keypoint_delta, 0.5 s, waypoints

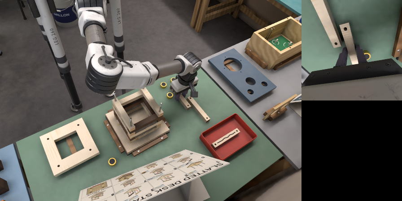R 187 826 585, 0 100 1, -86 0 -52, 27. Base. Camera 841, 5 83 56, 100 -6 0

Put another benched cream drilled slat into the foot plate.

R500480500477500486523500514 B500500500
